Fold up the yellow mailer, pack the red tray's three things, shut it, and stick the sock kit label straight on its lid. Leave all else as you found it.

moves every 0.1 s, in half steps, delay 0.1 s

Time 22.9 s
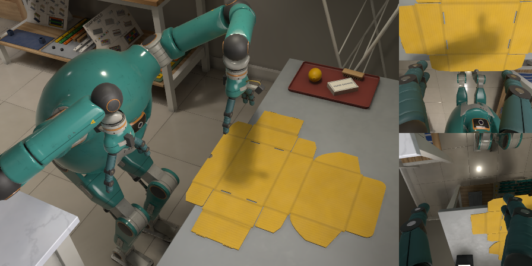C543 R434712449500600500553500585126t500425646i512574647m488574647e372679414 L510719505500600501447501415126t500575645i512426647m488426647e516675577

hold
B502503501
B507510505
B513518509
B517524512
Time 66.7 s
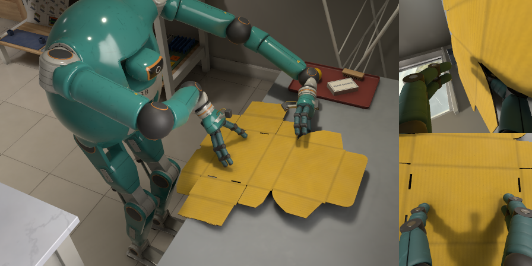C543 R509755504557575466456493410126t500425645i512574647m488574646e456681457 L562747506477528407534592520050t500534645i512467646m488467646e518704600

R511524494499498498500
R505528496
R500526497t500502501 Lt500498500
L502500499
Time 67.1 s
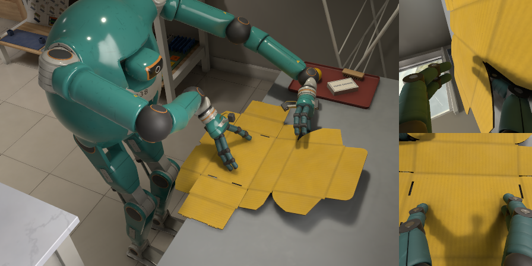C543 R511758503560574468457495410126t500423644i512574647m488574646e456683457 L562747506477528407534592520053t500537646i512467646m488467646e518704600

Rt500503502 Lt500495500
R500516500494502505500t500503502
Rt500504502e510502518 L500494500499502498500t500501500i500494500m500494500
R500518500 L490478503496504493500t500511500i500485500m500486500
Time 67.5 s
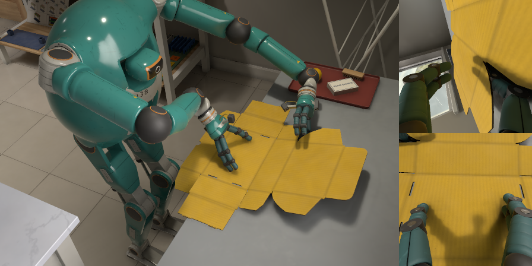C543 R512758503560573469457496410126t500424645i512574647m488575646e455683456 L562747506477528407534592519053t500537646i512467646m488467646e518704600

R499522498m500499501 L478460508491508486500t500519499i500481500m500481500
L470456514490510482500t500516499i500485500
L467460517489512480500t500511499
Rt500504501m500498501 L462466521488514476500
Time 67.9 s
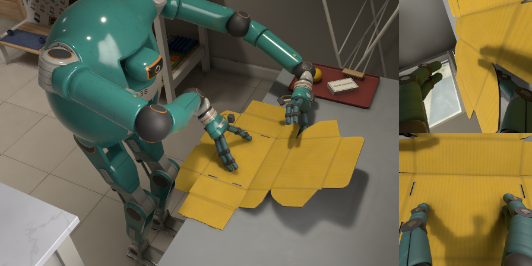C543 R512758504561573469458497410126t500424646i512574647m488575646e455683457 L556739508474525407545589511093t500559645i512449647m488449647e519703608

L458474524489516470500t500499500
L452480527489516468500t500495500
Rm500497501 L451484525489514468500t500493501
L449490526490514469500t500493501
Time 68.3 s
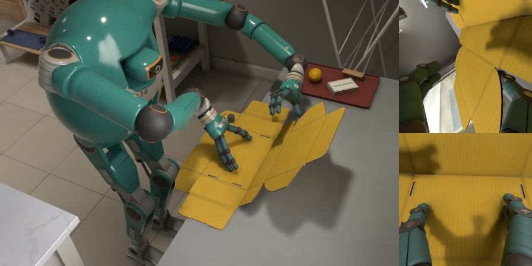C543 R512758504561573469458497410126t500424645i512574647m488575646e455683457 L547734513469523408565576498097t500562644i512447647m488447646e518702620

L449494526490516469500t500492501
Rm500496502 L448498525490516469500t500491501
Rt500505502 L448504525490518472500t500491502
L449510526489518470500t500491502
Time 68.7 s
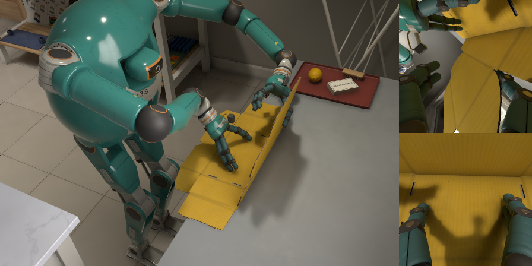C543 R512758504561573469458497410126t500424645i512574647m488575646e455683457 L537732518466524409578560486094t500559644i512447647m488447646e515702630

Rm500495502 L452516529489520468500t500492501
L455522530489520465500t500493501
L465528526492518465500
L498528520500510474500
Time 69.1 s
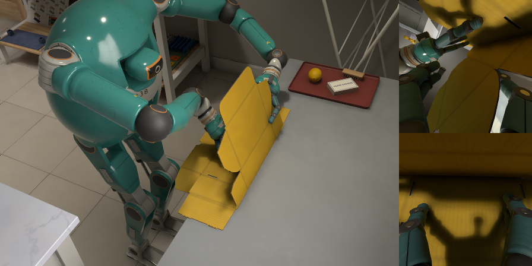C543 R512758504561573469457497410126t500424645i512574647m488575646e455683457 L525736525459526413589534469089t500553646i512447647m488447646e512704637

Rt500506503 L533526509507502484500
Rm500494502 L549528503511498488500t500498500
L549528503512498490500t500499500
L548528505514498491500t500500499
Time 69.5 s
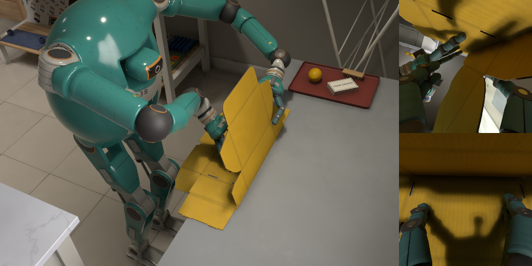C543 R512758504561573469457497410126t500424645i512574647m488575646e455683457 L531742527461536415592524468086t500550646i512447647m488447646e512703636

R500522497 L547528503512496490500t500501499
Rt500507503 L545530502514496489500t500501499
L544532503515498487500t500501500
Rt500507502 L542534504515498487500t500501500
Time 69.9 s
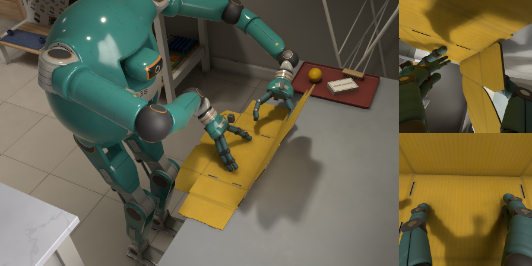C543 R512758504561573469457497410126t500424646i512574647m488575646e455683457 L541748528466547419594519472088t500552645i512447647m488447646e515702631

Rm500493502 L536534506515500487500t500502500
L522522505512500493500
hold
hold
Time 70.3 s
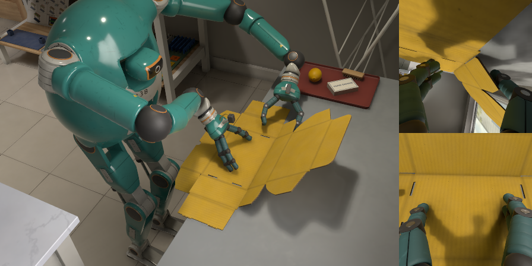C543 R512758504561573469458497409126t500424645i512574647m488575646e455683457 L547754529470557423595515474089t500554645i512447647m488447646e517700627

Rt500508503m500492503 L503500500
L501498502
L488484510506508495500
L471468519511516488500
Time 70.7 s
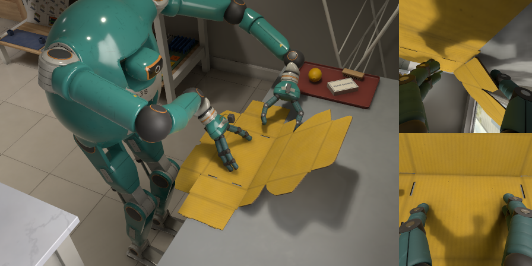C543 R512758504561573469458497410126t500424645i512574647m488575646e455683457 L547753530470558424595515474090t500554645i512447647m488447646e517700627

Rm500491503 L460460517513520487500
Rt500509503 L455464511514522486500
L453470497514522483500
L452476480513520481500
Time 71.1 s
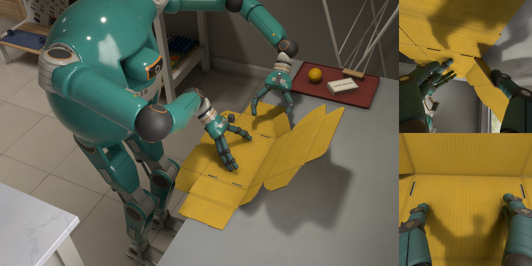C543 R512758504561573469458497409126t500424645i512574647m488575646e455683457 L537746533467569435592507461091t500555645i512447647m488447646e519690632

L457486463509518480500
Rt500509504 L467498460508516478500t500499501
L490506490508508481500
Rm500491504 L511510530506500485500t500498501
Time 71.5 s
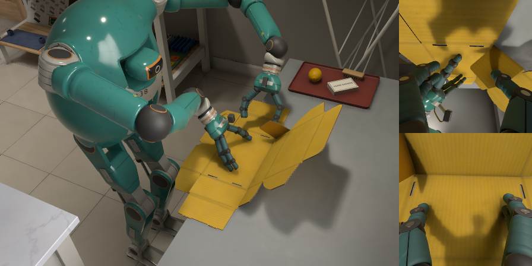C543 R512758504561573469458497409126t500424645i512574647m488574646e456683457 L529744527471578445586496450091t500555646i512447647m488447646e522684628

L521512550505496488500
L519512554505496488500t500499500
R499522496 L515510555506498485500
Rm500491503 L511510551506498485500t500501499
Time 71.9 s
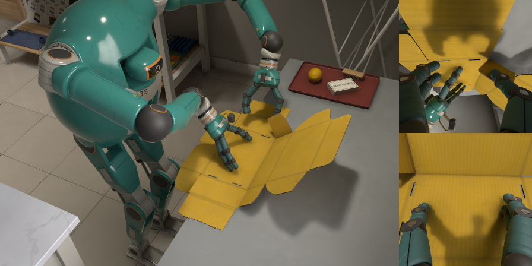C543 R512758504561573469458497409126t500425646i512574647m488574647e456683457 L532746538482583447587489452089t500553646i512447647m488447646e520680635

L505506532502498490500
Rt500509503
hold
hold
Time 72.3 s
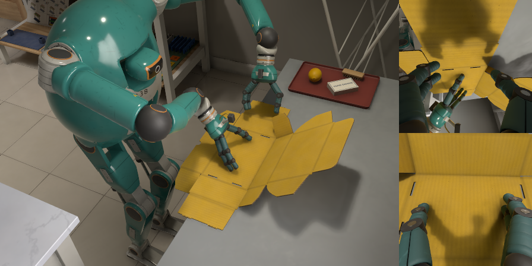C543 R512758504560573469458496410126t500425646i512574647m488574647e456683457 L533747543487585449587484453090t500554645i512447647m488447646e517677641

Rm500492502
Rt500509503
L504504499
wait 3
R501506494495502509500t500511501i500492500m500489501 L468500508501506494500t500494500i500505500m500506500
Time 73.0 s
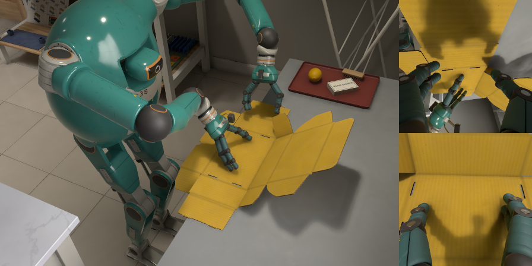C543 R512758504561573469458497409126t500425645i512574647m488574646e456683457 L533747543487585449587484452090t500554645i512447647m488447646e518678641

R504492492497502515500t500513500i500488500m500487500 L436498517500510487500
R505488491499502514500i500489499m500489499 L420498516497512484500i500505500m500506500
R508490494500502513500t500509499i500490499m500491499 L418502511495514488500i500505500m500505500
R508496494503500513500t500507500i500491500m500496500 L419508505494514489500t500499500i500504500
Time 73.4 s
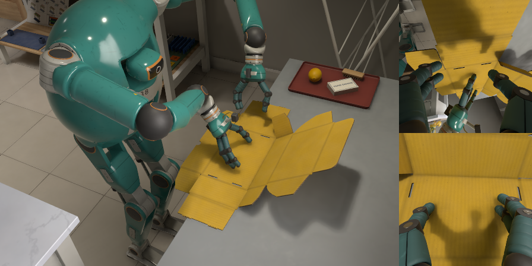C543 R513757503555577469458494410108t500436646i512562647m488561647e456680456 L522746546491585449582477447080t500549645i512452647m488453646e515675646

R509498492506500513500t500506500i500495500m500495500 L420516504492514491500t500498500i500503500
R509500492506500513500t500501500i500499500m500498500 L424528503491514492500t500497500e490520510
R509500495505498512500t500509502i500489501m500487501 L429538502488512492500t500498500i500502500m500503500e489532512
R509500492505498512500t500499500i500498500m500498500 L438548497483512488500t500492500i500507500m500507500
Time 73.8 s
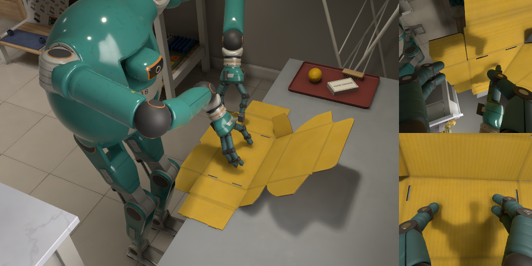C543 R514756501547583471458493409095t500443646i512555647m488555647e456677455 L505750547492583445574467441075t500547645i512455647m488456646e513677649

R508502494506500513500t500502500i500497500m500498500 L450556489479512484500t500498500i500502500m500502500
R509498492507500512500t500500499i500503500m500504500 L477548475477506478500i500499500m500498500
R509500492506500511500t500501499i500502500m500503500 L499536467478502477500
R509506492506500511500 L507520476486500486500
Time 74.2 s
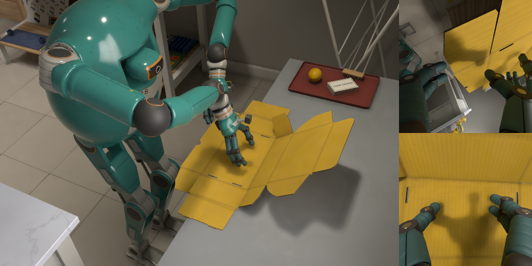C543 R516755500540588476460493409088t500446646i512551647m488551647e455676455 L495760544498574433564450442068t500544645i512458647m488459646e508692652

R509514495505498509500 L504508492t500501500
R509524495504498507500
R507530496502500506500
R503524495501500504500
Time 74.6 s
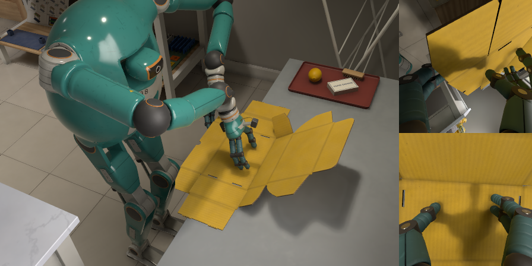C543 R518757499534591479461493408090t500446645i512552647m488553647e455676455 L496762540502570428561442446071t500545645i512457647m488457646e505698652

hold
Rt500499501
R499522496
hold
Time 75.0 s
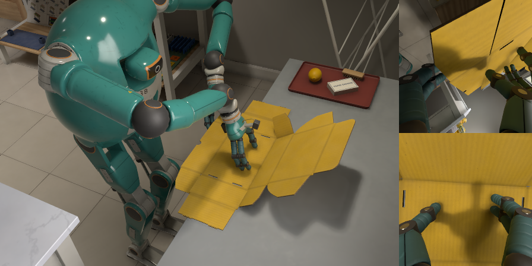C543 R519758499534592482462496408089t500447645i512552647m488553647e455677454 L496762541502570428561442446071t500545645i512457647m488457646e505698652

hold
hold
Rt500498502 L504498499
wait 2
R499522496494502505500
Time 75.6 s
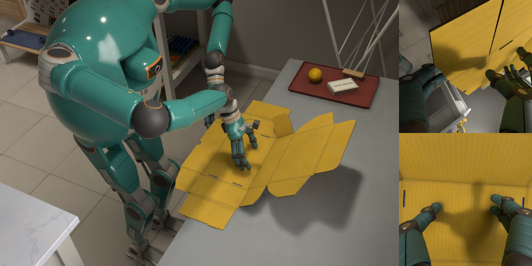C543 R519758499534592482462497408089t500447646i512552647m488553647e455677454 L496762541502570428561442446071t500545645i512457647m488457646e505698652

hold
Rt500498500 L511498491500496500500
R499524496 L528494477498492501500
Rt500497500 L533484470498488504500
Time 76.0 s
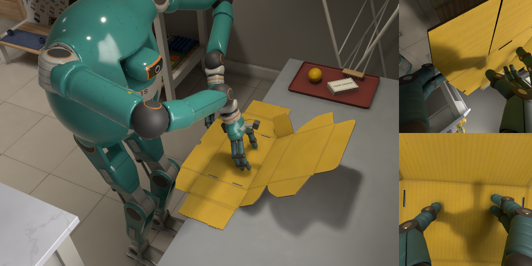C543 R519758499534593483462497408089t500446646i512552647m488553647e454677454 L496761540503570428562442446071t500545645i512457647m488457646e505699652

Rm500500499 L524470470499488508500
L516458472502490512500
L511448470504490515500
Rm500501500 L513444469507490515500
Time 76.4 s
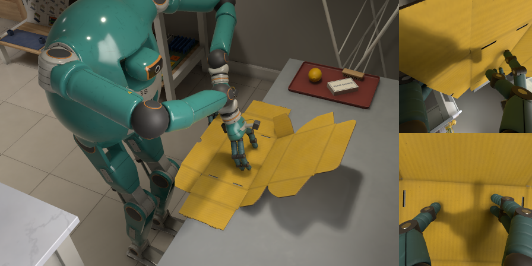C543 R519758498534592482461497408089t500446646i512552647m488553646e454677454 L501756534505570429569446452074t500545645i512455646m488453646e508699648

Rt500497500 L519446469510490515500m500504501
L527450470509490514500i500503500m500504501e534464462
Rm500500501 L533456470507488512500m500506500e529466463
Rt500497500 L541464471508488509500i500505500m500508500
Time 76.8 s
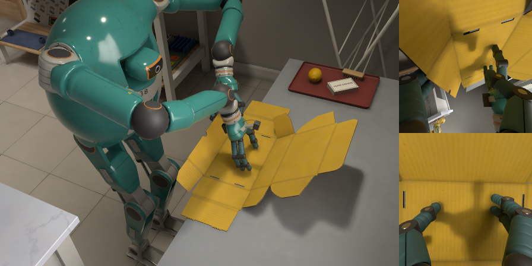C543 R519758498534592482461497408089t500446646i512552647m488553646e454677454 L504745529503575434578457454075t500545645i512453646m488451647e515693640

L550474472506488508500m500508500
Rm500501501 L553492477506488508500i500508500m500507500
L556506480508488506500m500506500
L558518483508488506500i500510500
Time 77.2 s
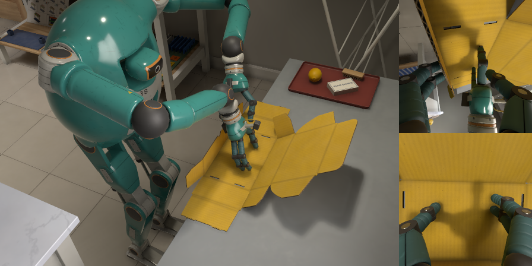C543 R519758498534592482461496408089t500446645i512552647m488552647e455677454 L513741524503578438584465459074t500545645i512452646m488456647e518689634

Rm500501500 L558526489508490506500
L546526496505494503500i500511500m500498500
L524516498503498500500i500512500m500496500
Rm500502500 Li500513500
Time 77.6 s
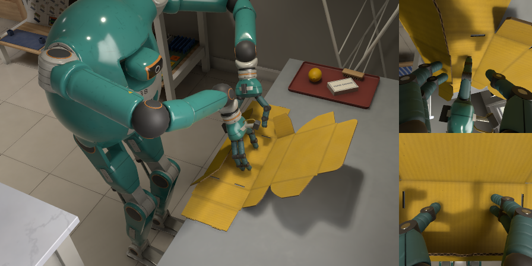C543 R519758498534592481460496408089t500446645i512552647m488552647e455677454 L522744521503581442588471463072t500545645i512452646m488460647e520690629

Li500515500
hold
L500500503498502494500t500509500i500506501m500490500
L479486507495506491500t500518500i500496502m500482500
